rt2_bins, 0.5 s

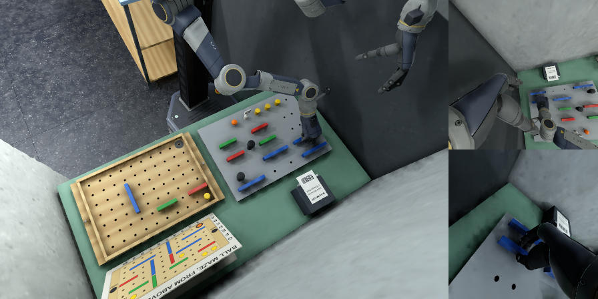R 634 71 44, 0 0 -100, 99 -16 0, 9, tips 15 34 124, 23 58 125, 6 58 126, -10 40 64, -21 39 58. L 648 98 464, -30 -29 -91, -93 -13 35, 96, tips 15 12 123, 21 -106 124, 4 -106 125, -13 -107 122, -28 -104 102. Base. Camera 736 -574 1035, -25 29 -92, 62 78 8

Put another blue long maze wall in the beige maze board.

0 121 114 163 128 128 137 255 128 128 128 129 127 128 128 128 128 128 128 125 128 129 125 128 128 128 128 128 128 0 128 128 128 128 128 128 128 128 128 128 128 128 128 128 128 128 128 128
